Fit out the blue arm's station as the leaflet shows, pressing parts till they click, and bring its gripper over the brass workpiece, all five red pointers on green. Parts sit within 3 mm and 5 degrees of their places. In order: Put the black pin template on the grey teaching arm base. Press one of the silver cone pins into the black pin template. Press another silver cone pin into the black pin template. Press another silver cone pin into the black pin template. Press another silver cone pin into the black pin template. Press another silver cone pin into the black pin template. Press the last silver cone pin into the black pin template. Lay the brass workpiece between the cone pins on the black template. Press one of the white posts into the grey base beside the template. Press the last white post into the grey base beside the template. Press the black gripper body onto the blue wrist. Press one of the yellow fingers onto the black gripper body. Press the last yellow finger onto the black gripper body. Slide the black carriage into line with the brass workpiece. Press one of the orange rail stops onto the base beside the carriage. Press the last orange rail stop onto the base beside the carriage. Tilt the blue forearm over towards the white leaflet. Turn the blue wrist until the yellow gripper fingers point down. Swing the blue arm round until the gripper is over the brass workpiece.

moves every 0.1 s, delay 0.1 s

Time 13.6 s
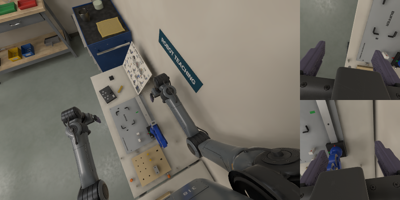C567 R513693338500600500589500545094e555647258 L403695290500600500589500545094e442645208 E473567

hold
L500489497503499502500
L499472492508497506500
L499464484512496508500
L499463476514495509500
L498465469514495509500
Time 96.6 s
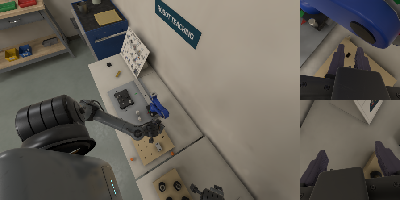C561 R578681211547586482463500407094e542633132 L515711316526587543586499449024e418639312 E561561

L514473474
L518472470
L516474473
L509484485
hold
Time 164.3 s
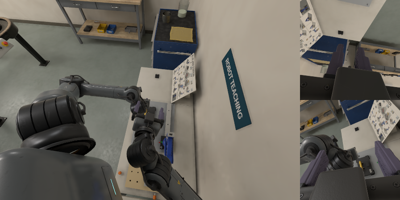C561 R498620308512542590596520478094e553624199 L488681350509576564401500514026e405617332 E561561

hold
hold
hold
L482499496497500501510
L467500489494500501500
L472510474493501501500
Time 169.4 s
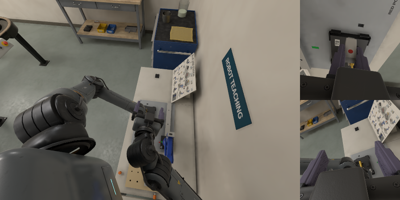C561 R498619308512542590596520478094e553624199 L489730327505597525402500518021e424621337 E561561

L485499552
L487500551500499500500
L489501552500498500500
L493503552
L499507551
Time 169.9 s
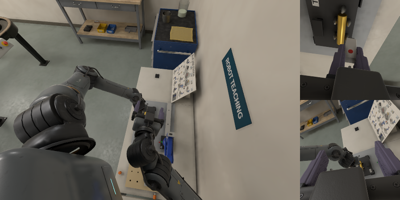C561 R498619308512542590596520478094e553624199 L481729355504597525401500516021e420611342 E561561

L505512549500499500500
L517516540
L531519527501499500500
L530521513501499500500
L516520503
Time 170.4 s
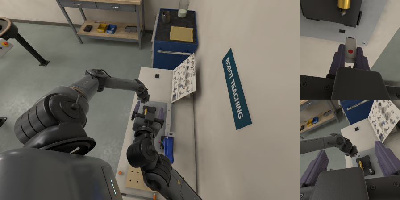C561 R498619308512542590596520478094e553624199 L488736379504597525401500514021e433618341 E561561

L503514500
L499506500
hold
hold
hold
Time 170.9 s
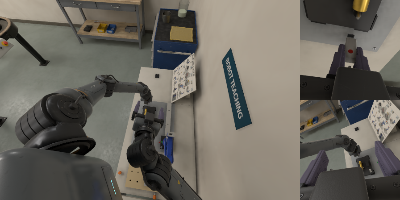C561 R498619308512542590596520478094e553624199 L492743380504597525401500514021e440622338 E561561

L501502499
L501504499
L501505499
L500504500
L500504500
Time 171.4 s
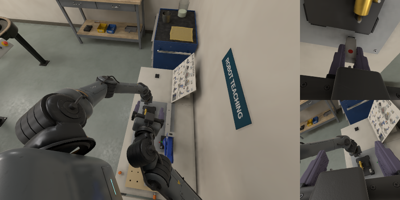C561 R498619308512542590596520478094e553624199 L492744379503597525401500514021e442623337 E561561

L500504500
L500504500
L500504500
hold
hold
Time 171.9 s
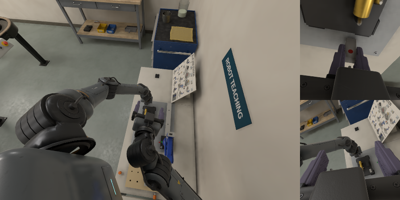C561 R498619308512542590596520478094e553624199 L492746379503597526401500514021e443624336 E561561

hold
L500502499
L500505499
L500506499
L500507499500500499500
hold
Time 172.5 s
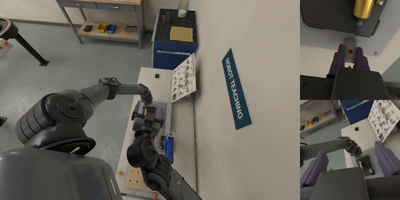C561 R498619308512542590596520478094e553624199 L492747379503597525401500514021e444625335 E561561

hold
L501503499
L501500499
L501499499
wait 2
L500500500500500500500
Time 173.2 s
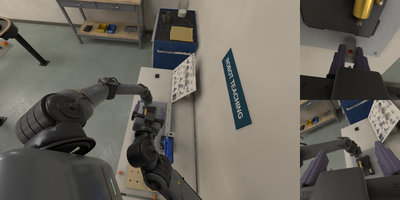C561 R498619308512542590596520478094e553624199 L492747380504597525401500514021e443625335 E561561

hold
hold
hold
L500500500500500500515
hold
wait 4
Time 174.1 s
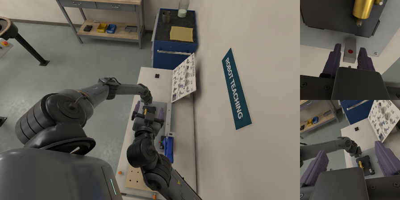C561 R498619308512542590596520478094e553624199 L492747380504597525401500514036e444625335 E561561

L500499499
L500488496
L499475493
L498471488498494498500
L499475480497487495500
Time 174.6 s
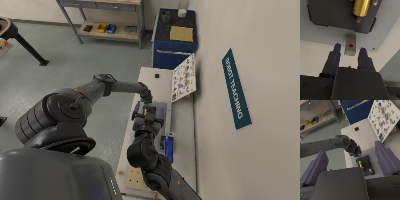C561 R498619308512542590596520478094e553624199 L492739377504597525401501513036e438622338 E561561

L500481472496484494500
L500486468495484493500
L500489467495483494500
L500492466495483494500
L500494465495483494500
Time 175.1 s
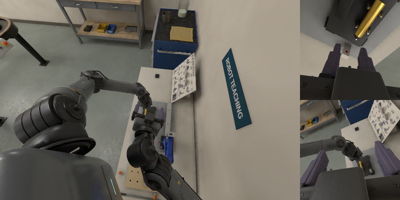C561 R498619308512542590596520478094e553624199 L492730361508598520402512482036e426617340 E561561

L499496464495483495500
L500496465495483495500
L501497464494483495500
L500497464494483495500
L500498464494484495500
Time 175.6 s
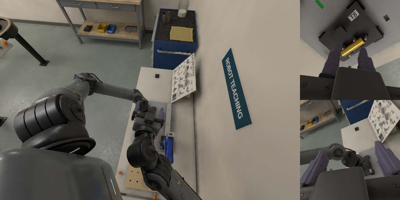C561 R498619308512542590596520478094e553624199 L492728342513598513415518450036e418618337 E561561

L500499464494484495500
L501500465494483496500
L501500465494483496500
L500500464494483496500
L500501464494483497500
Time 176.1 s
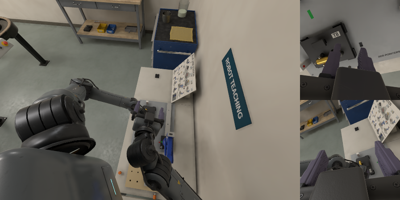C561 R498619308512542590596520478094e553624199 L492727322518598507437517424036e413621332 E561561

L500502465493484497500
L501502464493484496500
L500503464493483497500
L500504464493483497500
L500506465493484497500
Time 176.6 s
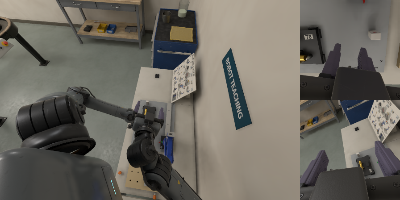C561 R498619308512542590596520478094e553624199 L492729302522597501466509406036e408627323 E561561

L499509469493485498500
L500512474494486498500
L501509484496491499500
hold
hold
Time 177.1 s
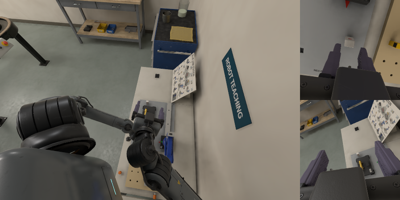C561 R498619308512542590596520478094e553624199 L492733289526597497489500401036e405632313 E561561

L500500501500500500500
L500501499
L504512499
L508526499500500499500
L509528498
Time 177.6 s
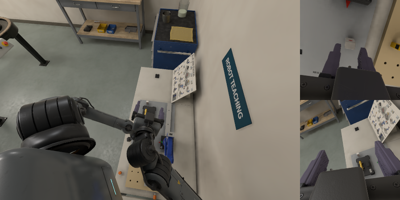C561 R498619308512542590596520478094e553624199 L493737289526597497489500401036e406633312 E561561

L506521499
L503512500
hold
hold
hold
L500500500500500500464
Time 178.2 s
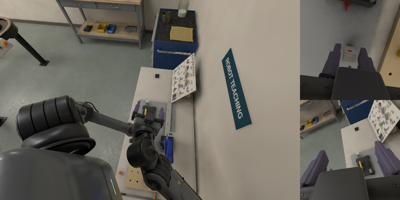C561 R498619308512542590596520478094e553624199 L495745289526596497489500401036e411638309 E561561

hold
hold
hold
hold
hold
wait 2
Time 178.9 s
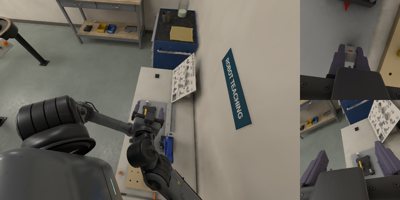C561 R498619308512542590596520478094e553624199 L495745289526596497489500401021e411638309 E561561

L500499500
L500492500
L499483501
L498481504500494501500
L498484506499487503500
L498487508499483503500
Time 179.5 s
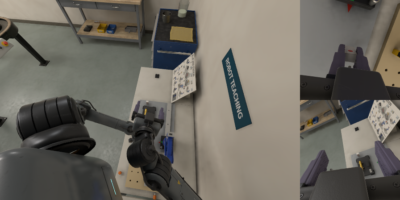C561 R498619308512542590596520478094e553624199 L495739289526597498493500400021e408636310 E561561

L497489511499482502500e493499497
L495491514500481502500
L495493517500481502500
L495495516499482502500
L495495516500482502500
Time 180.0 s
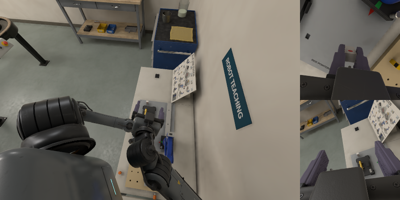C561 R498619308512542590596520478094e553625199 L493733297521598505530498405021e404635307 E561561

L495496517501482502500
L495498517500482501500
L495499517500481501500
L495499517501481501500
L495500517501482500500
